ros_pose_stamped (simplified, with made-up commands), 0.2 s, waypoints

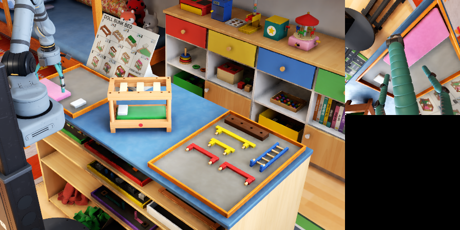R 362 343 56, 1 0 -100, 0 100 0, 128. Base. Camera -576 -1314 1106, 61 57 -55, 69 -73 1
pose: {position: {x: 0.3623, y: 0.3428, z: 0.0559}, orientation: {x: 0.001, y: 1.000, z: -0.001, w: 0.003}}
gripper: {position: 0.1280}
base: {forward: 0.0000, left: 0.0000, turn_left: 0.000}

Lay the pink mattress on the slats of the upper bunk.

pose: {position: {x: 0.3665, y: 0.3427, z: 0.0359}, orientation: {x: -0.007, y: 1.000, z: 0.000, w: -0.003}}
base: {forward: 0.0000, left: -0.0001, turn_left: 0.000}
